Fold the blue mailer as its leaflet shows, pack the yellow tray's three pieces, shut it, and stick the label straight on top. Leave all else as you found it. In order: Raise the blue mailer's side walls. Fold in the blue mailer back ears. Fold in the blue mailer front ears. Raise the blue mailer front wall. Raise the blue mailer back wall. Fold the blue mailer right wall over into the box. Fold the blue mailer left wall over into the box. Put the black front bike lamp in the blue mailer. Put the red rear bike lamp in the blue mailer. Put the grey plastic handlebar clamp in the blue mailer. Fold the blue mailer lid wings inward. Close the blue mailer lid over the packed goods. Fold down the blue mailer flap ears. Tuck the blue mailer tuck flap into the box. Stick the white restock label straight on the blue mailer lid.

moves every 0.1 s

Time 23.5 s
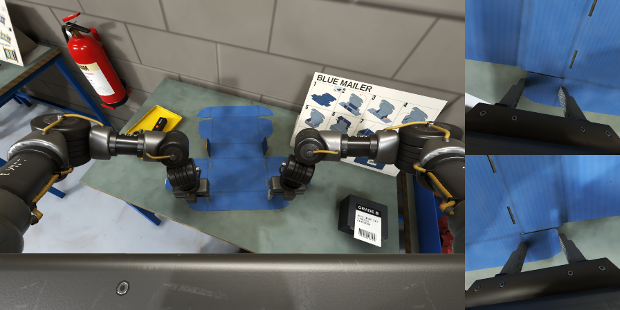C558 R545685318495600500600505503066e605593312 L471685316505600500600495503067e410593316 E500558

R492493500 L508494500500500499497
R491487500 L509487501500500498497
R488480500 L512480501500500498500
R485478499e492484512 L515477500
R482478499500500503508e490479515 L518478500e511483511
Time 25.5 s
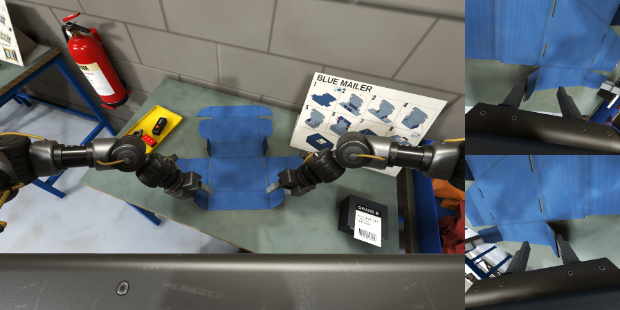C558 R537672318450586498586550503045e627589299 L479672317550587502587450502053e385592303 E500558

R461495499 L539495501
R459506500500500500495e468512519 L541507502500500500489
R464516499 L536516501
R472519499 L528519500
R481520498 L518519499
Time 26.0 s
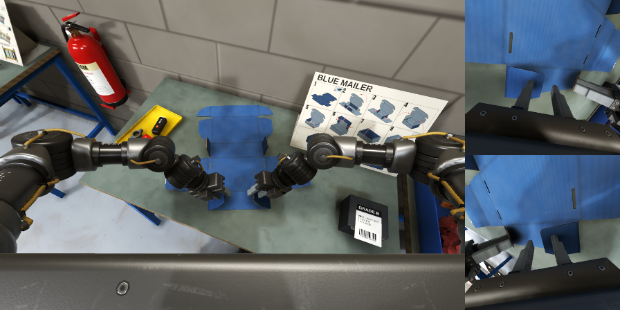C558 R520677318450587498587550503036e613595306 L496677317550587502587450502035e401597309 E500558

R490515499 L510515500
R501502499 L499502500
R512487500500500499509 L489487500500500500509
R525475501500500496500 L475475500500500504500
R533469502499502492514 L466470498499499509500
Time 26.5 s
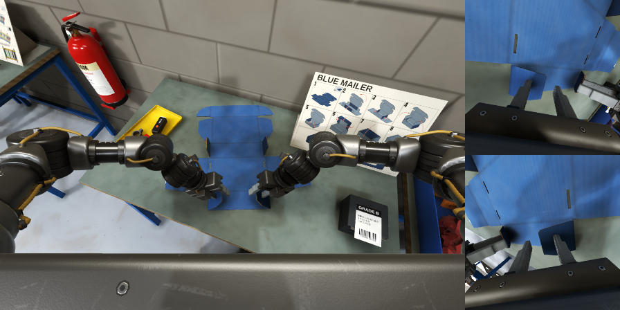C558 R525673318453588498588547503050e614594306 L491673317547588502588453503044e399596309 E500558

R531468507496510488500 L463470496495491514500
R523472514492520486500 L466474492491481517488e506467520
R503481523487534489500 L477485489488467516500e518478519
R485489529483545493503 L488494486486456514477
R474494531482551495500 L496500484486449512500e534492517
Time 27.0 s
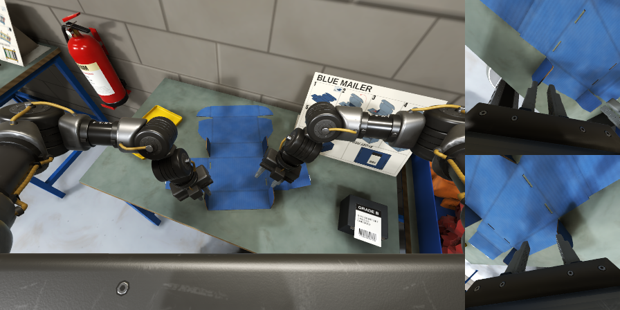C558 R528663327468595499582527450053e610584314 L479665312524597501582479552021e402585317 E500558

R472494532483552496500 L498500483488447512489e540484521
R473494531484553496500 L498500482491447512500e545475523
R474497529485551496500 L499501482493448512490e548472522
R477509526487545497500 L500506480495451511500e550480516
R482523520490535498500 L501513479497458509500e545492509
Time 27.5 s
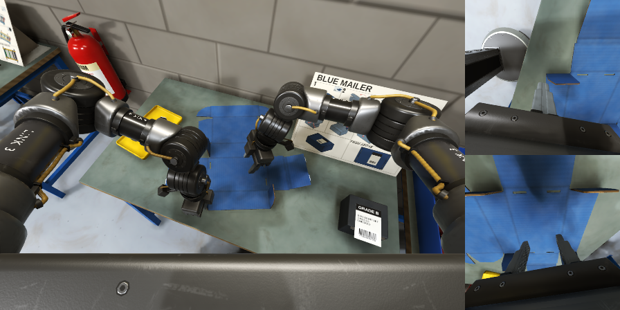C558 R515664342473596498517503401053e591585322 L479666302504600501514499599000e423575327 E500558

R490535511494522499500 L502523484498473506500e530509500
R495539505 L503530491e513521494
R500540500 L501531497
R500536499501500499500 L500526500e495524491
R500524500 L499515502e495516493
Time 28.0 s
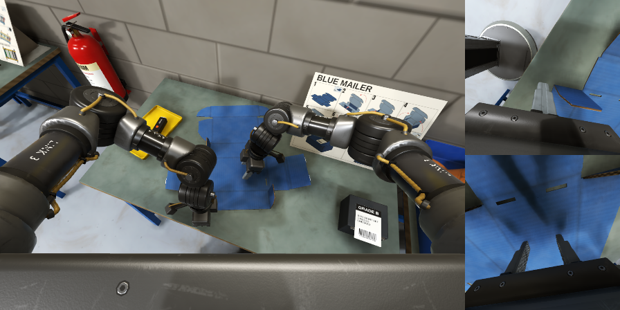C558 R513682344474597498503499400053e583594319 L480679299500600500497500600000e431583325 E500558

R500514500 L500506501
R501508500 L500501501501500500500
R501506499
R501507499500500500503
R501509499500500500503 L500500500
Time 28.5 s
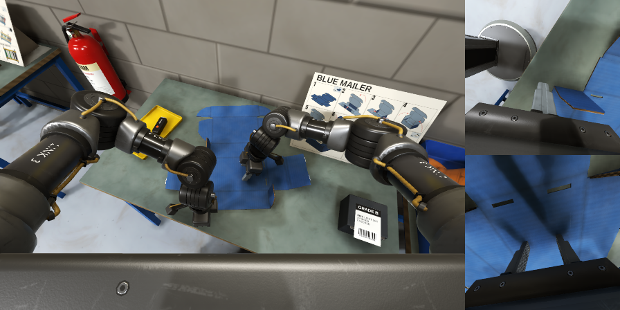C558 R513684345474597499503500400054e582596318 L480680300500600500497500600000e430585325 E500558

R501509499500500500503
R501510499 L500500501
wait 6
L500500503
hold
hold
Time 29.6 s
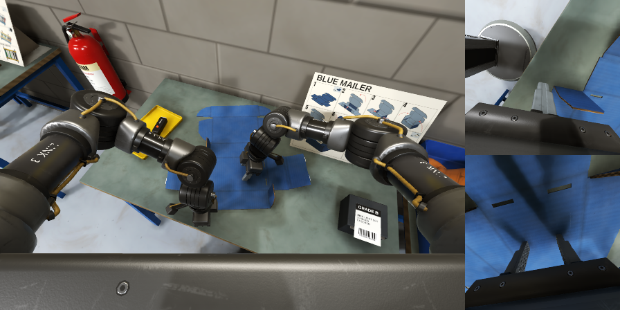C558 R513684345474597499503500400054e582597318 L480680300500600500497500600000e430585325 E500558

hold
L500499509
L499497516
L499491519
L499485516
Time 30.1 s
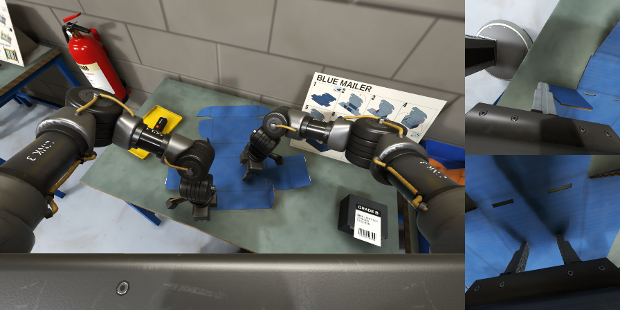C558 R513684345474597499503500400054e582597318 L479678305500600500497500600000e428583326 E500558

L499482515
L499482516
L499483519
L499484521
L499487523
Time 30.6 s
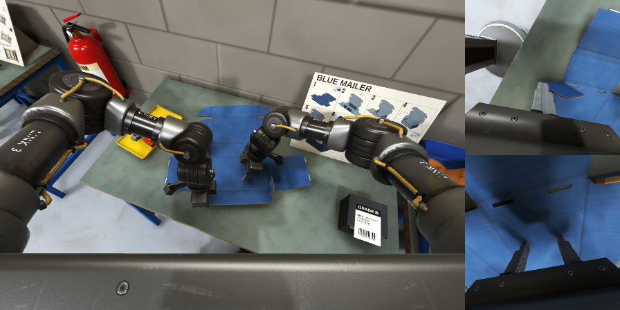C558 R513684345474597500503500400055e582597318 L479670312500600500497500600000e426575328 E500558

L499490525
L499493526
L498496527
L498499526
L499501525
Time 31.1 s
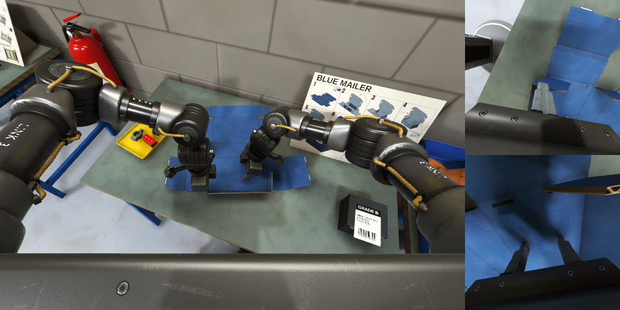C558 R513684345474597500503500400055e582597318 L478666323500600500497500600000e424570329 E500558

L499504523e501496501
L500506522e502497501
L499507520
R501508498 L500506518
R501499498 L500505512
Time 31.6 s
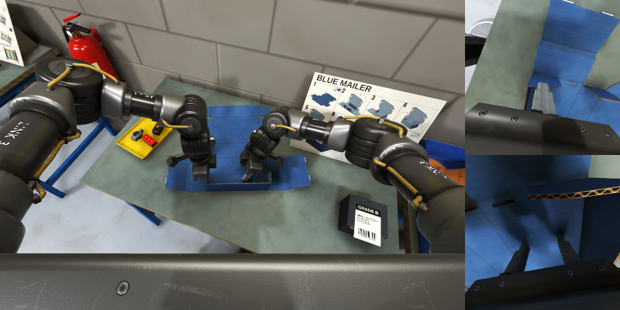C558 R513684345474597500503500400055e582597318 L478668332500600500497500600000e425569329 E500558

R501487497499499500506 L500503506
R499467496500500500500e510483508
R498451492500500500516e512475511
R498449482e513476509
R498456473500500500508e512474509
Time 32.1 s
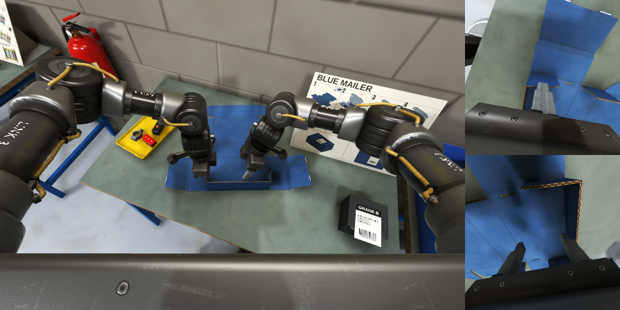C558 R513668340474597499503500400072e587589321 L478668333500600500497500600000e425569329 E500558

R498472469e509482506
R499488471
R499498481
R500501492
hold
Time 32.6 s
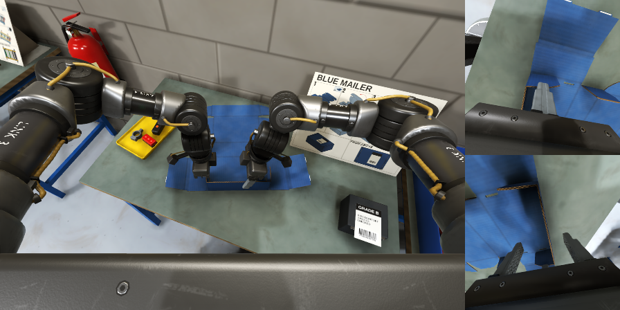C558 R512661329474597500503500400080e589585322 L478668333500600500497500600000e425569329 E500558

hold
hold
R500511501500500500495
R500523502500500500486
R500537503500501500500
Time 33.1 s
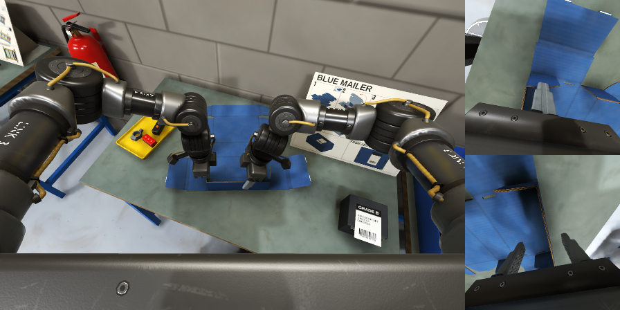C558 R512665329474597499503500400067e589587321 L478668333500600500497500600000e425569329 E500558

R499542504500501500490
R500540505
R500533506
R500523504
R500514502
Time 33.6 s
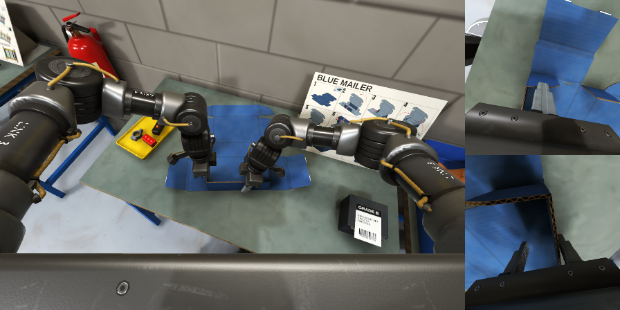C558 R512682331474597499502500400057e586597317 L478668333500600500497500600000e425569329 E500558

R500508501
R500506501
R500507500
R500509500 L500501500500500500511
L500493501
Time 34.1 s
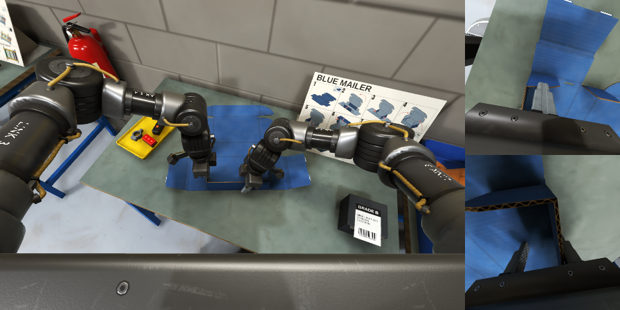C558 R512684332474597501502501400056e586598317 L478668334500600500497500600000e425569330 E500558

L500484505500499500528
L501483520499496500500
L502489537499493500525
L503495552500490500500
L504499560500489500519e524495503
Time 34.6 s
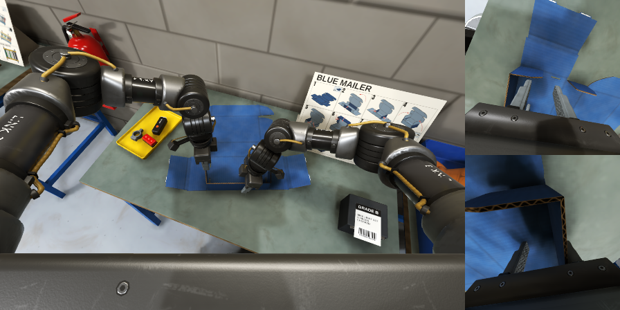C558 R512684332474597502502502400057e586598317 L479662346500600500489500599044e427565331 E500558

L505501564500488500500e532497502
L504503562500488500512e541502501
L503514554500490500500
L502526544500492500500
L502534526501496500500
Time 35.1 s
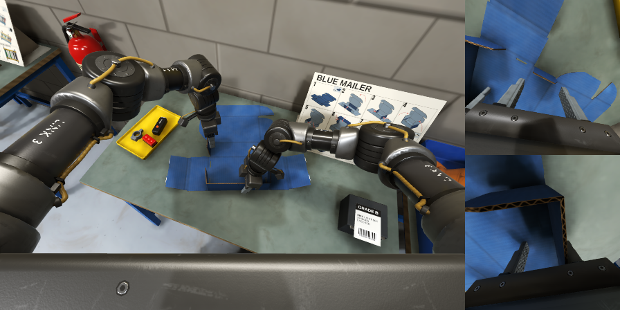C558 R512685332474597502502502400057e586598317 L480666373500600499471501596070e449569329 E500558

L502536512e534529486
L500533498
L500525491
L500509488
L500495487
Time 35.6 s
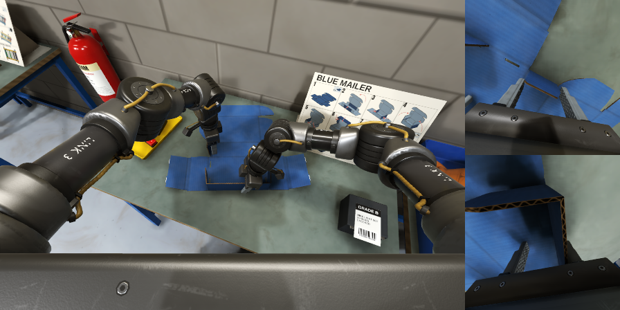C558 R512684332474597502502502400057e586598317 L481679372500600500470500595070e454578326 E500558

L500485488
L500482485
L500482483
L500484482
L500487479
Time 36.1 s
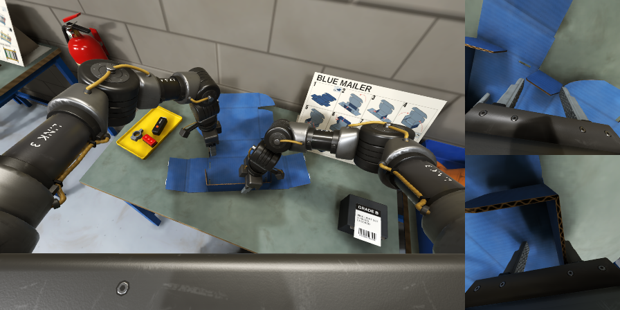C558 R512684332474597502502502400057e587598316 L481670365500600501470499595071e441571330 E500558

L500489478
L500493476
L500496476
L500500475
L500503475
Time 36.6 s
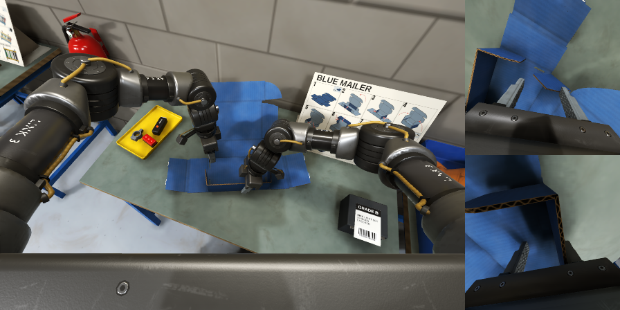C558 R512684332474596501502502400056e586598317 L481665355500600502470498595071e432568330 E500558

L500506476
L500508479e496504499
L500510481
L500510483
L500509488
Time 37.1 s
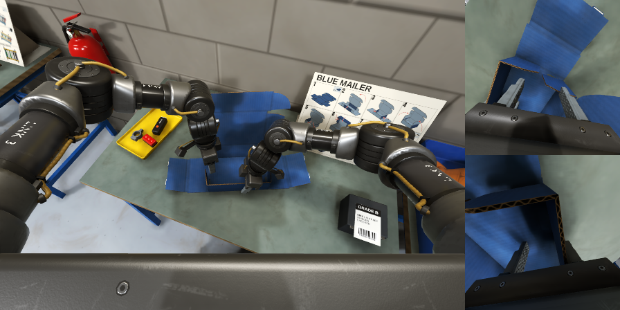C558 R512684332474596502502502400057e586598317 L481667345500600502470498595070e429570330 E500558

hold
hold
hold
L499501499490501498497
L497498499482505496495
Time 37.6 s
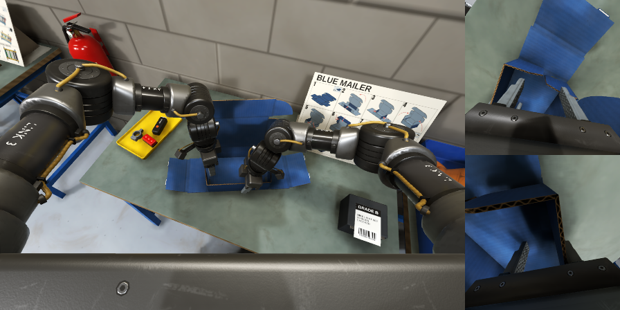C558 R512684332474596502502502400057e586598317 L481667343501600498470502595070e429570330 E500558

L494498500484515496500
L492501500492523498500
L493504500500521500500
L496506500506514501500
L498507500509507501500
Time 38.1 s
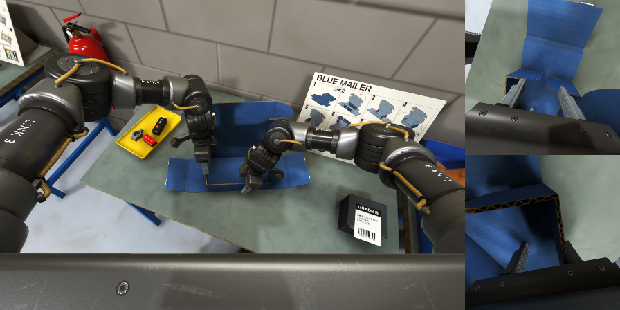C558 R512684332474596502502502400057e586598317 L478667343501599489497511599065e429568330 E500558

L499507500510503500497
L503506500507499500500
L506506500503496500500e505502500
L506507500
R500507501 L503509500500499500500
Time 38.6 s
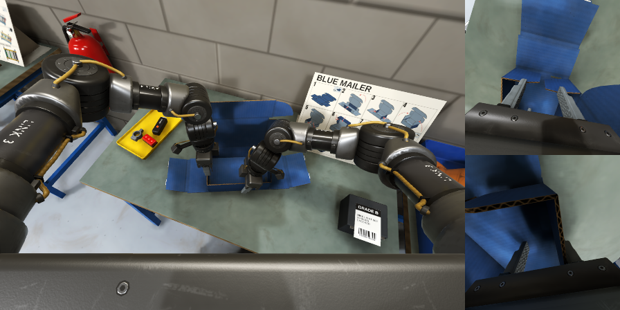C558 R512685332474597502502502400056e586598317 L480668343501600500496500600062e429568330 E500558

R500500500
R500490498
R501477498498500500497
R503465498e508479510 L499508500500499501503
R506454499 L499508500499499501503
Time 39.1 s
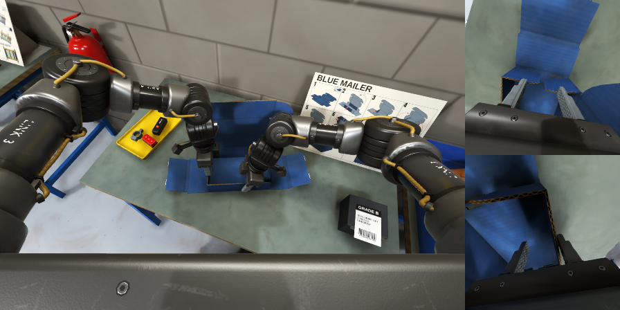C558 R513677331474597500502500400057e588594318 L480668343501600501496499600062e429568330 E500558

R510448500500497500489 L499509499499500500500
R524454504504486501500
R539468510509473502488 L499509499
R552482514513462502500
R558491516515457503489
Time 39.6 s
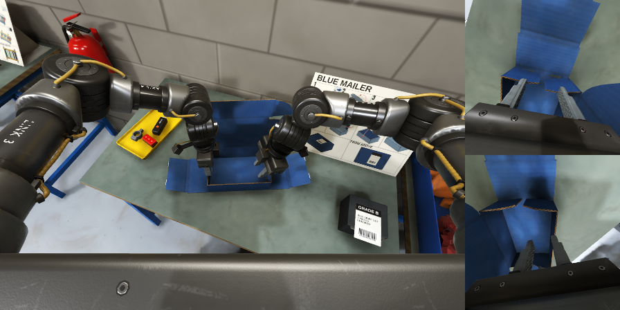C558 R527657334472596502533512406034e605580319 L481668343501600501496499600063e429568330 E500558

R559496517516456502500
R559497518517456502488
R558497517518455501500e545482473
R558498517518456501489e541480473
R557503518519458501500
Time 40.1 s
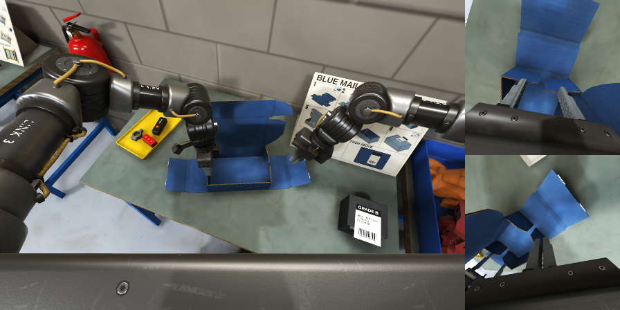C558 R556655342466594506586534462000e629572306 L480668343501600501496499600063e429568330 E500558

R554511519518463502500
R543528518514475505500
R532543518510487507500
R522551516507496508500
R513550514505500507500
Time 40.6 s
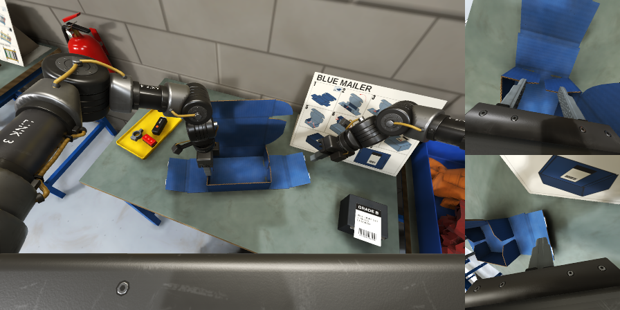C558 R576669350454588512589546504000e636576296 L480667343501600501496499600064e428568330 E500558

R501539509503501505500
R492527504
R490514502500501501500
hold
hold
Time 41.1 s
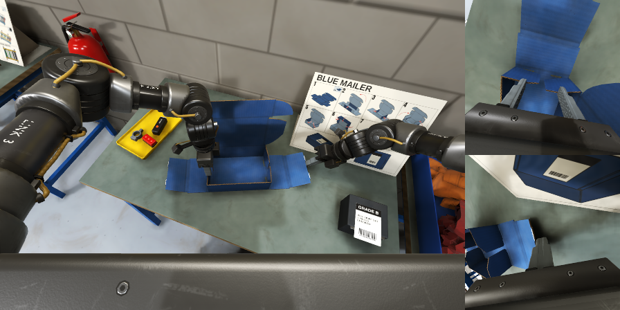C558 R576681352450585515586550504000e632585297 L480667343501600501496499600063e429568330 E500558

hold
hold
hold
R499501501
R499501502
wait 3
R493496501
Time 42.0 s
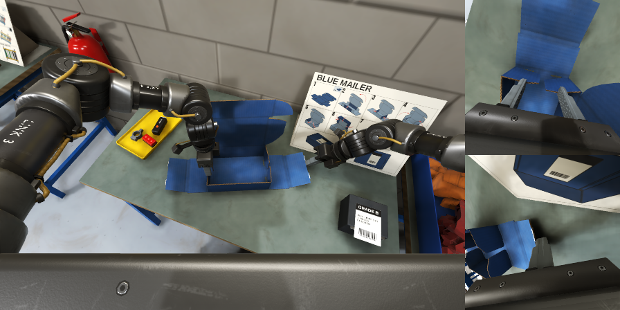C558 R575681353450585515586550504000e632585297 L480667343501600501496499600063e429568330 E500558

R487490502501500500500
R484481502
R485475501502500500500
R482471500502501500500
R478470500503502500500
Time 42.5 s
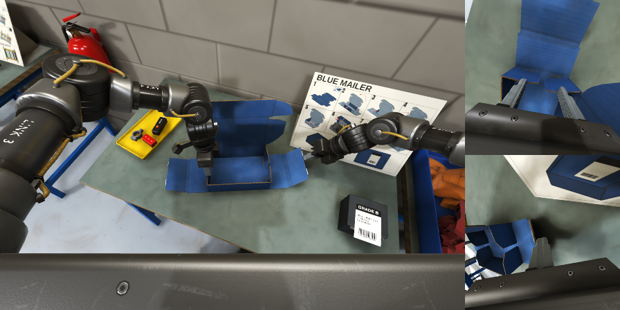C558 R568672353450585517587550505000e634581297 L480668343501600501496499600063e429568330 E500558

R472471499504503500500
R466471499506503500510e500492504
R460473499507503500508
R458476499508504498528
R459484499510505493500
